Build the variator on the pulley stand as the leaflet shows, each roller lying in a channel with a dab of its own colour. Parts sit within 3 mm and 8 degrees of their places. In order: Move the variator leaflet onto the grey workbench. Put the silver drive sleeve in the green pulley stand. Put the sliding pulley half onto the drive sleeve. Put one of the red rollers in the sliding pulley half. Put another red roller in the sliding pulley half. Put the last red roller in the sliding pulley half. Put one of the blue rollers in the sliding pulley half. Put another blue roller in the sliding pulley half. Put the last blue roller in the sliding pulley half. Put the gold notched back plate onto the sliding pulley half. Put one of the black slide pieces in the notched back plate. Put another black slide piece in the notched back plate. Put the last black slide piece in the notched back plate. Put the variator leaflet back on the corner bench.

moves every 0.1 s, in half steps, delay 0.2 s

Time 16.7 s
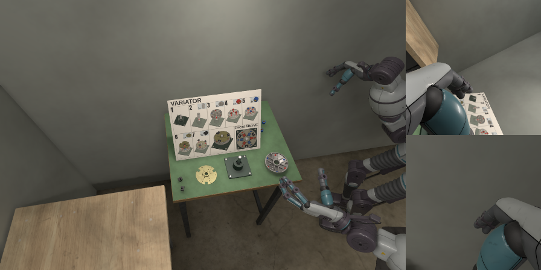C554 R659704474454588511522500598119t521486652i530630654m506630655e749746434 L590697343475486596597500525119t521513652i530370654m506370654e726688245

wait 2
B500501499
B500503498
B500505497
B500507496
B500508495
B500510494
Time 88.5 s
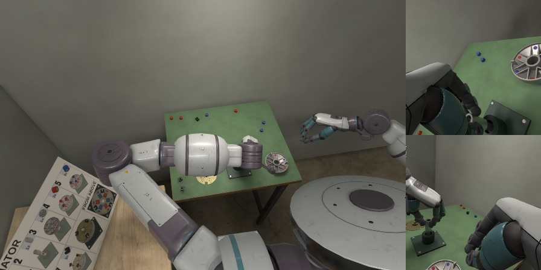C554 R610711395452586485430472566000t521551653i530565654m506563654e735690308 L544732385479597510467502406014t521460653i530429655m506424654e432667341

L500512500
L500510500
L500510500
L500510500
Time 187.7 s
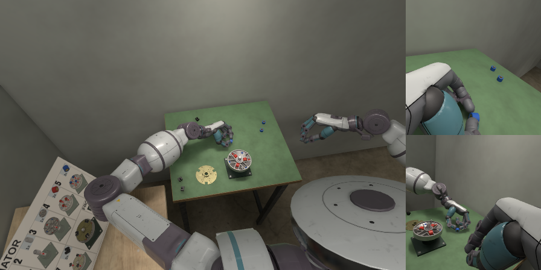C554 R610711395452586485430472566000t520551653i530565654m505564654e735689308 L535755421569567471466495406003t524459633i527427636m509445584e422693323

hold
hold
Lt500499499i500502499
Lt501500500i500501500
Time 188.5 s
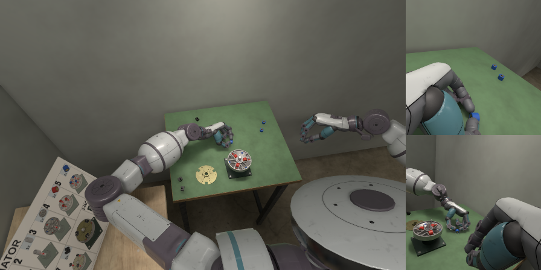C554 R610711395452586485430472566000t520551653i530565654m505564654e735689308 L535757421569567472467494406003t524459633i527426636m509445584e422694323

Lt500505500i499493500m500501506
Lt500503500m500500507
Li500497500m500500506
hold
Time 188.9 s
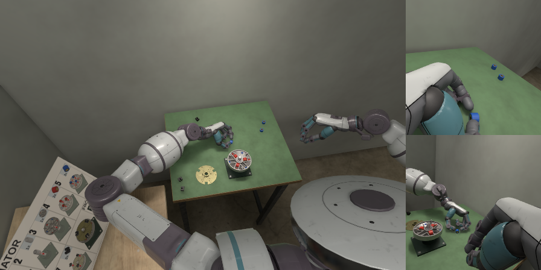C554 R610711395452586485430472566000t520551653i530565654m505564654e735689308 L535757421569567472467494406010t524464633i526421636m509446588e422694323

hold
Lm500500501
L500496500
L500492500
L500488502502506502500
L500484502503514507500
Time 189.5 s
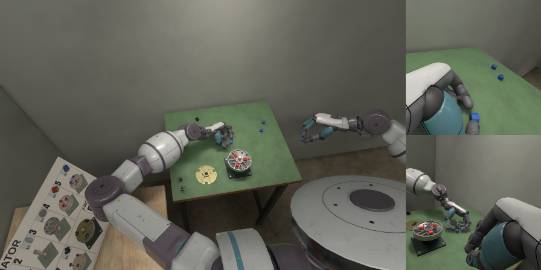C554 R610711395452586485430472566000t520551653i530565654m505564654e735689308 L535757421569567472467494406012t524464633i526419636m509446593e422694323

L501480506508526512500e514488528
L501482506511540517500e524490538
L500484508514550518500e534492549
L500488508516558518500e543492555
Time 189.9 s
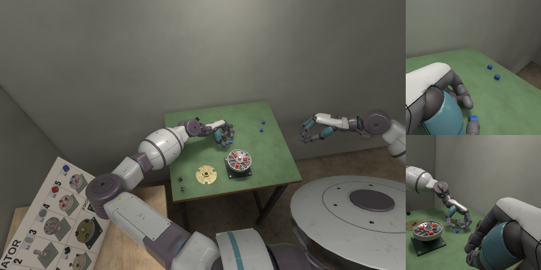C554 R610711395452586485430472566000t520551653i530565654m505564654e735689308 L535754421563570467459495409012t524464633i526419636m509446593e424693325

L499488506519562517500e548492560
L501490504519564515500e550492559
L502492502520564513500e553494557
L502490502520566511500e553494553
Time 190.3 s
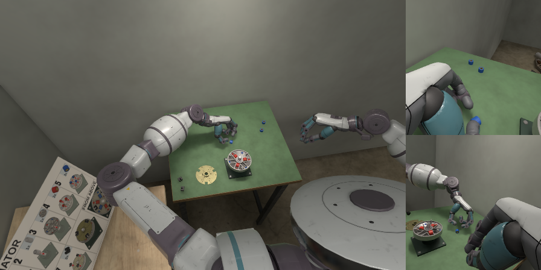C554 R610711395452586485430472566000t520551653i530565654m505564654e735689308 L534751422539581457428498430012t524464633i526419636m509446593e431691336

L500492500519566508500e555492554
L500496498517566506500e554486551
L498496498518564504500
L498494498516560504500
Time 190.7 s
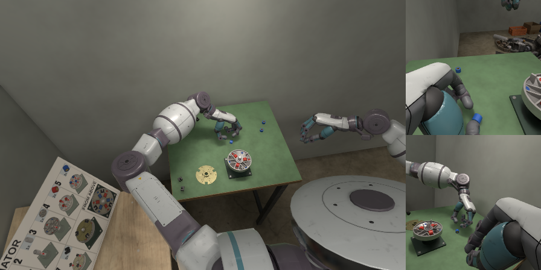C554 R610711395452586485430472566000t520551653i530565654m505564654e735689308 L533750422513589457405499468012t524464633i526419636m509446593e441690346

L498498498512554503500
L500500498510546502500
Ri499497500 L500502498508538502500
L500504498506528501500e523492518
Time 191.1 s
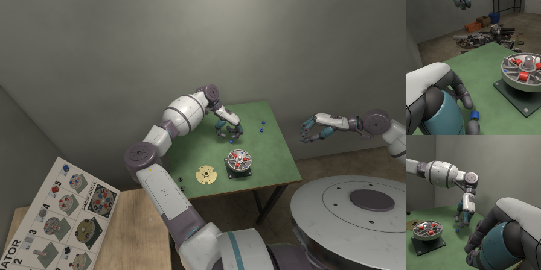C554 R610711395452586485430472566000t520551653i530565654m505564654e735689308 L532749422496594465400499509012t524464633i526419636m509446593e450689354

L500506500502518500500
Ri500497499
L500502500
hold
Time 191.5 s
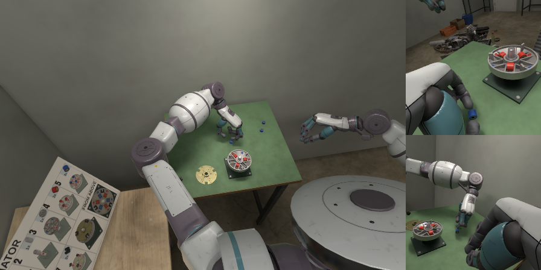C554 R610711395452586485430472566000t520551653i530565655m505564654e735689308 L532750422489595471405498530012t524464633i526419636m509446593e455688357

Ri500498499
L502500498t500499500i500501500
L509504496t500498499i500503499m500500499
L515510495t500499500i500501500m499500500
L518514494500498500500m500500501
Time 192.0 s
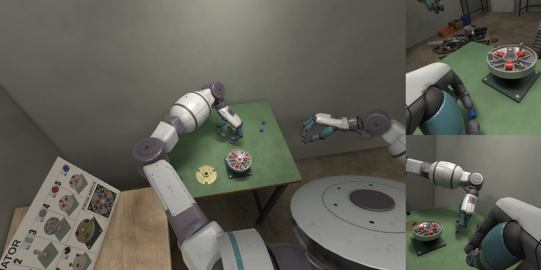C554 R610711395452586485430472566000t520551653i530565655m505564654e735689308 L532750422488595471405498531012t524464633i526419636m509446593e455688358

L518514494m500500501
L513514495
L509514498500498500500
L504512499
